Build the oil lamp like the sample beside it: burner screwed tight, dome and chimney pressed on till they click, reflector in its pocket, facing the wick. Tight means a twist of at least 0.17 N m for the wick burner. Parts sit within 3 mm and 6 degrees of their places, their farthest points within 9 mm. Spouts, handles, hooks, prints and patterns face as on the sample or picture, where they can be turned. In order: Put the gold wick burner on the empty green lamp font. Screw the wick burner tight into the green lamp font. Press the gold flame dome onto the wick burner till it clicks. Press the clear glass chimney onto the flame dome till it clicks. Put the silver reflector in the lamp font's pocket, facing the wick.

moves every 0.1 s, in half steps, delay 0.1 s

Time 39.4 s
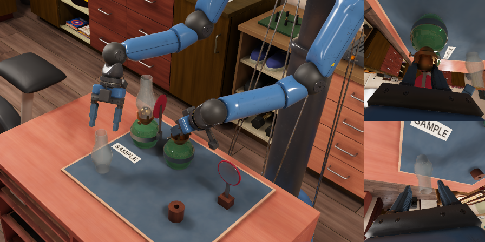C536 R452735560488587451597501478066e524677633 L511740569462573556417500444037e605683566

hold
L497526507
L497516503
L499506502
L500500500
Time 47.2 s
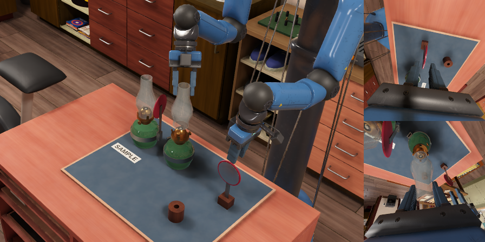C536 R513704565502587451600500503041e555688652 L550722517489598514432503427027e614684560

hold
hold
hold
R502508501
R502518501
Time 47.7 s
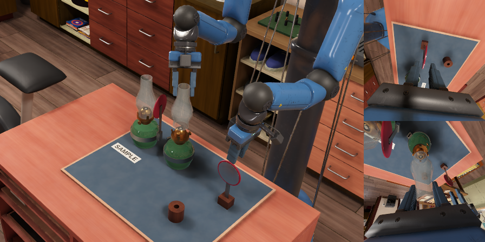C536 R513704565502587451600500503041e556688652 L550722517489598514432503427027e614684560

R501526498
R501528498
R500524500
R502518501
R502514501
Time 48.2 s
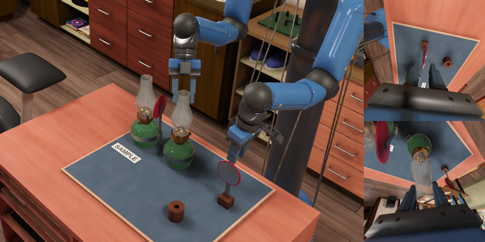C536 R513712565502587451600500504041e557688654 L550722517489598514432503427027e614684560

R500514500
R500516497
R501520496
R501528496
R499532494
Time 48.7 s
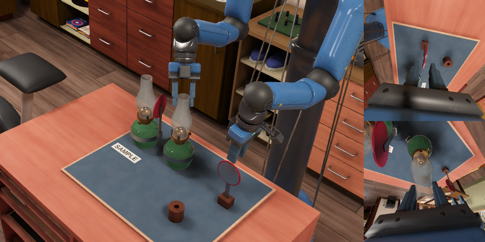C536 R513714565502587451600500503041e557688654 L550721517489598514432503427027e614684561

hold
hold
R500520497
R500508500
R500502500
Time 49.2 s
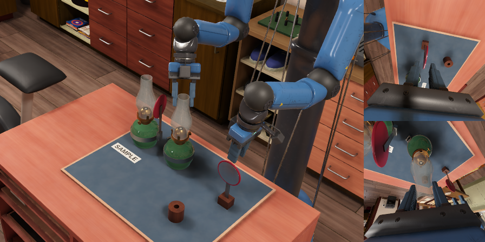C536 R513714565502587451600500503041e558688654 L550722517489598514432503427027e614685561

R502498501
hold
hold
hold
hold
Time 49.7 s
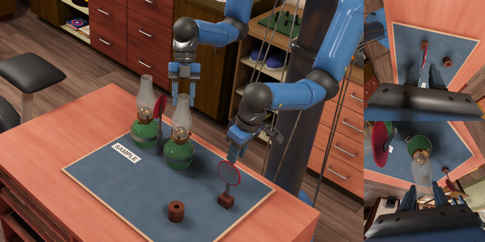C536 R513714565502587450600500503041e558688655 L550722517489598514432503427027e614685560

R500500500500500500519
hold
hold
R500500500
hold
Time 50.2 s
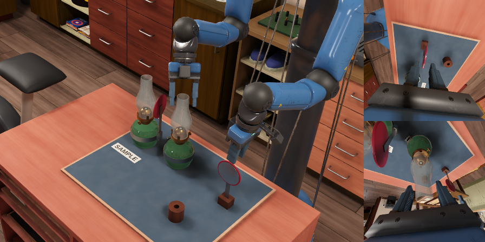C536 R513714565502587450600500503060e558688655 L550722517489598514432503427027e614684560

hold
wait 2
R500484510 L503500497505500504500
R499466520 L505500494510500510500
R500450528 L509502492513500516500
R495444532 L512502492514500514500
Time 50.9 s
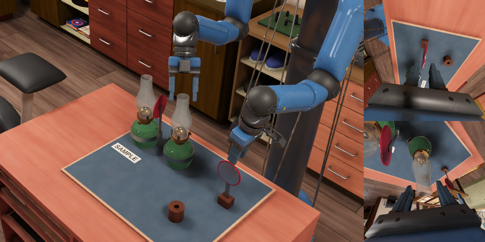C536 R513705570502587450600500503060e558688655 L551722515481596521432503427027e615685560

R464456528 L508502494510498510500
R431478519 L503504497505500507500
R408504508 L500504500503500503500
R400522499
R401530492
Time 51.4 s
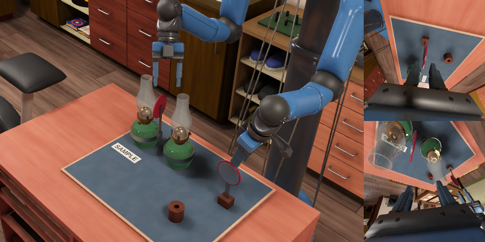C536 R494703573502587450600499504060e549687648 L552723515477594525432503427027e617685559

R402532490
R404534491
R408534492
R421528495
R438520496
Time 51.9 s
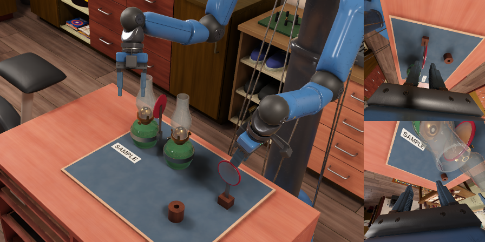C536 R467713571503587450600499504060e533682640 L552723515477594525432503427027e617685559

R463512498
R484504500
R496500502
hold
R500500500
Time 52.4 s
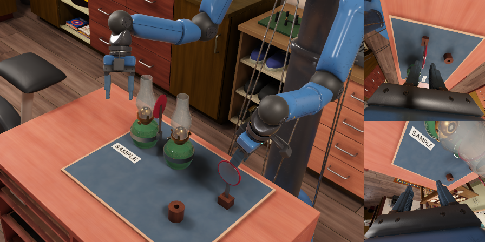C536 R463714571502587450600500504060e529681639 L552723515477594525432503427027e617685559

hold
hold
hold
L497512503
L494524508
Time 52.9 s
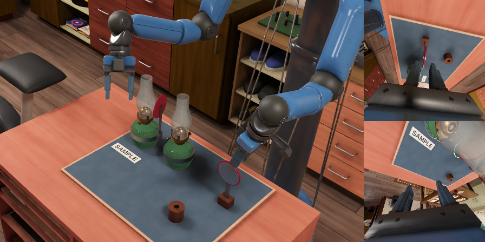C536 R463714571502587450600500503060e529681639 L552725515477594525432503427027e617685559

L492532509
L491536511
L492532509
L494524508500500500473
L495514503
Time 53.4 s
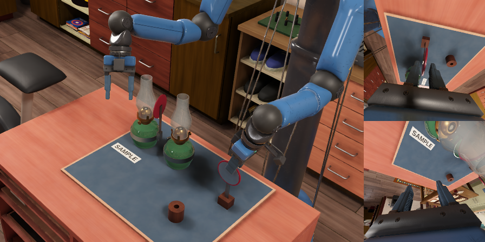C536 R463714571502587450600500503060e529681639 L550733517477594525432503427027e617685561

L499506502
L500502500
hold
hold
hold
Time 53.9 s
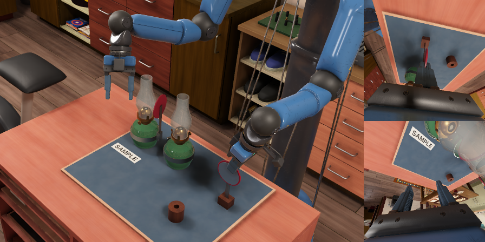C536 R463714571502587450600500503060e529681639 L549734517477594525432503427003e617685561

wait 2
L500484500
L500468500
L500458500
L497456503
L495466516501496498500
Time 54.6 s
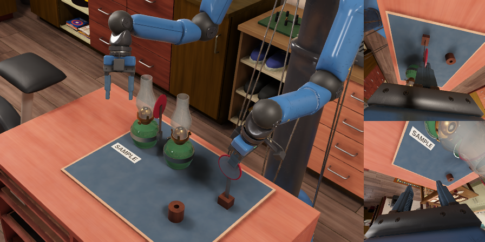C536 R463714571502587450600500503060e529681639 L549725518477594525432503427003e616685560

L492476535501490496500
L488482562502484494500
L482482586503478490500
L480484600503474487500
L478486603502472488500
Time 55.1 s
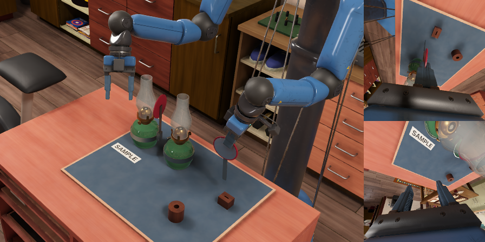C536 R463714571502587450600500503060e529681639 L544720539481596522449509415003e619686568

L478486603503472490500
L478486603503470490500
L478486603503470490500
L479486602503468490500
L473486597502464491500
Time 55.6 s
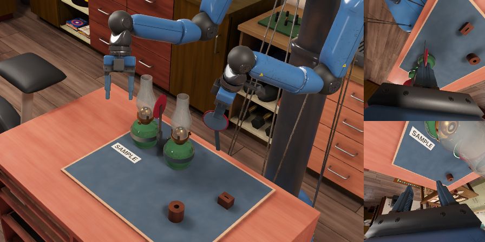C536 R463714570502587450600500503060e529681639 L539716565484597519474514404003e620687574

L465486588498460493500
L452488572494456501500
L440490555491452505500
L432492533488452508500
L429492514488452511500
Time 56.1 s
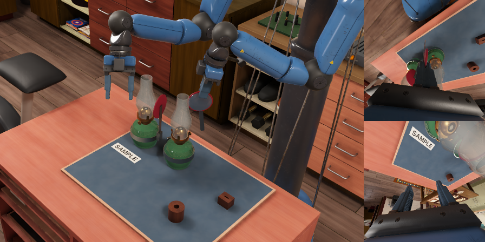C536 R463714571502587450600500503060e529681639 L524713582479598504516507402003e611685578

L432496501488454511500
L438498494488458511500
L448500488490464510500
L456500487491470508500
L472500490493480505500
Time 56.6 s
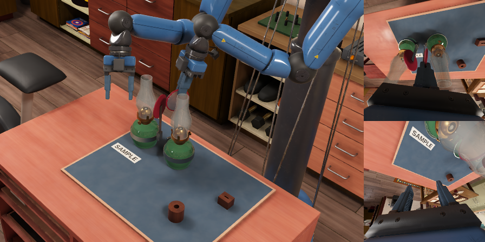C536 R463714571502587450600500503060e529681639 L508713581472595484551501414003e600682581

L488500496497490503500
hold
L500500500499500502500
hold
hold
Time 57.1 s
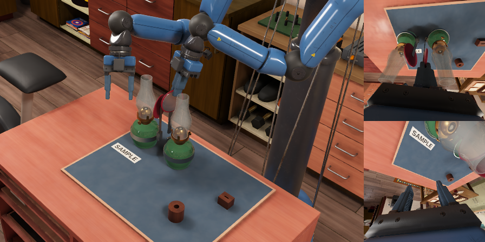C536 R463714571502587450600500503060e529681639 L506713580471594481555500417003e599682581

hold
L502508501
L503516500498502499500
L503514500
L500508500
L503504497
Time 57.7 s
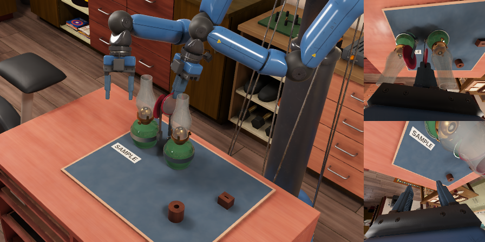C536 R463714571502587450600500503060e529681639 L507716580472594481554499416003e600682581

L504502495
L503502497
L501504498
L502506501
L502506501
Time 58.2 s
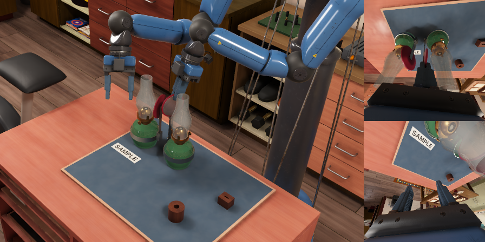C536 R463714571502587450600500503060e529681639 L507717579472594481554499416003e601682581

hold
hold
hold
L500510500497500500500
L500522500
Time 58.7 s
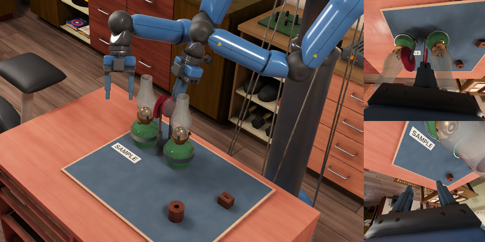C536 R463714571502587450600500503060e529681639 L507720580472594480554499416003e601682581

L500524500
L500522500
L500514500
L500508500
hold
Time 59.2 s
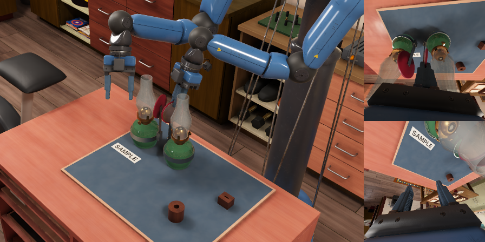C536 R463714571502587450600500503060e529681639 L507724580472594480554498416003e602683581

L501500498499500502513
hold
hold
L500500500498498499500
hold
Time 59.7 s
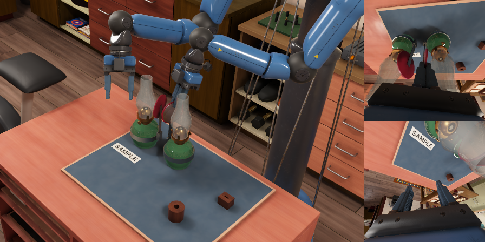C536 R463714571502587450600500503060e529681639 L507724579472594479555498416016e602683581

hold
hold
hold
hold
L505480504
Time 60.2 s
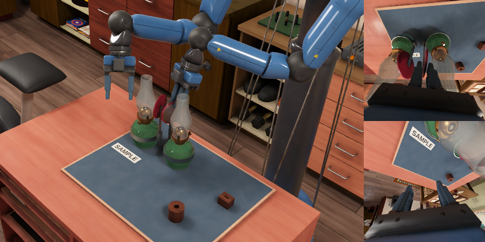C536 R463714571502587450600500503060e529681639 L507724580472594479555498417016e602683581

L512458507
L518438512
L521424515
L520414516
L519412515500500500540
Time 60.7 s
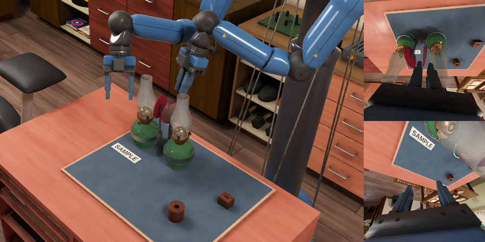C536 R463714571502587450600500503060e529681639 L512704583471594479555498416016e601682583

L515432510500500500540
L511458506500500500540
L505480504500500500540
L502494501500500497540
L500500500500500497540
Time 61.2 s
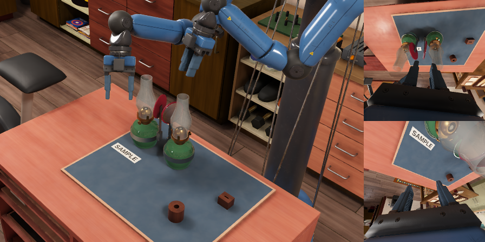C536 R463714571502587450600500503060e529681639 L514696585472594479555498416051e598681584

L500500500500500500540
L500500500500500500538
L500500500500500500500
hold
hold
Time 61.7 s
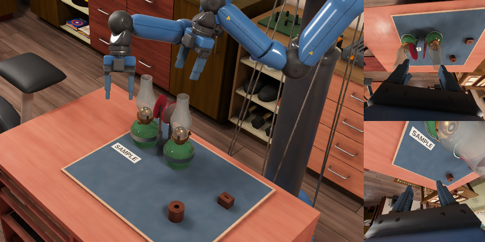C536 R463714571502587450600500503060e529681639 L514696585472594479555498416094e598681584

hold
hold
hold
hold
hold
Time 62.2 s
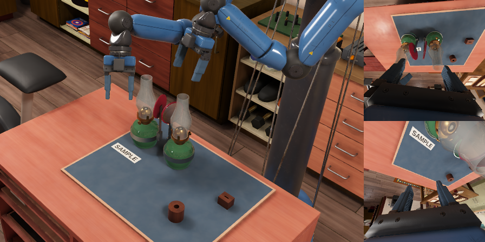C536 R463714571502587450600500503060e529681639 L514696585472594479555498416094e598681584

hold
hold
hold
hold
hold
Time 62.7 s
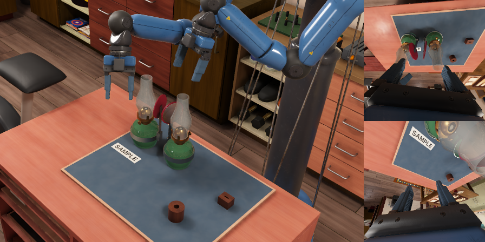C536 R463714571502587450600500503060e529681639 L514696585472594479555498416094e598681584

done
